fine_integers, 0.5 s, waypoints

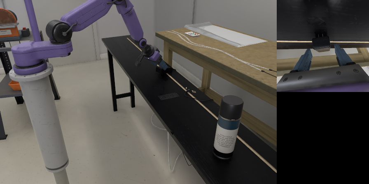R 581 338 62, 54 35 -77, -56 83 -1, 68. Camera 376 -902 582, 5 87 -48, 100 -8 -3
58111,33841,6168,-7236,23572,2410,6763

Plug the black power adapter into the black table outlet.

59372,34597,4485,-7198,23579,2604,2763
